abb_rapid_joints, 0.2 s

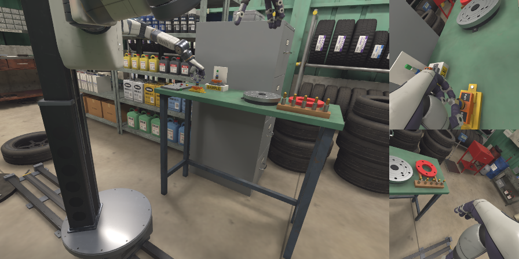R joints 91 57 -56 105 72 -97 42, 555 -285 1215, 0 0 -100, 100 0 0, 96, tips 15 -12 123, 21 106 124, 4 106 125, -13 107 122, -28 104 102. L joints 100 71 -117 113 56 -46 51, 538 327 942, 0 1 -100, -99 11 0, 3, tips 18 -33 106, 18 -58 108, 7 -44 66, -10 -41 58, -21 -40 53. Torso joints 721. Base. Camera 230 -903 1129, 22 90 -38, 97 -22 5
T_ROB_R: MoveAbsJ [90.5,56.6,-56.4,105.5,72.0,-96.7,42.0], vmax, fine, tool0;
T_ROB_R: g_MoveTo 96.0;
T_ROB_R: Set_thumb [14.9,-12.0,123.1];
T_ROB_R: Set_index [21.1,105.7,124.2];
T_ROB_R: Set_middle [3.9,106.3,125.3];
T_ROB_R: Set_ring [-12.5,106.7,121.6];
T_ROB_R: Set_little [-28.1,104.4,102.2];
T_ROB_L: MoveAbsJ [100.0,71.0,-116.9,113.1,56.5,-45.6,51.4], vmax, fine, tool0;
T_ROB_L: g_MoveTo 2.7;
T_ROB_L: Set_thumb [18.2,-33.4,106.1];
T_ROB_L: Set_index [18.2,-58.3,108.0];
T_ROB_L: Set_middle [6.7,-43.9,66.0];
T_ROB_L: Set_ring [-9.6,-40.6,58.2];
T_ROB_L: Set_little [-21.2,-40.0,52.8];
Set_torso [720.7];
Set_base [0.0,0.0,0.0];

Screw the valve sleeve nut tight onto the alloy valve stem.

T_ROB_R: MoveAbsJ [91.1,56.5,-56.8,105.2,72.2,-96.8,42.0], vmax, fine, tool0;
T_ROB_L: MoveAbsJ [103.1,71.8,-120.2,107.3,79.8,-35.8,14.4], vmax, fine, tool0;
T_ROB_L: g_MoveTo 0.0;
T_ROB_L: Set_thumb [17.8,-37.9,103.5];
T_ROB_L: Set_index [19.3,-51.5,104.8];
T_ROB_L: Set_middle [6.7,-43.9,64.4];
T_ROB_L: Set_ring [-9.6,-41.4,56.5];
T_ROB_L: Set_little [-21.1,-40.6,51.9];
Set_torso [718.2];
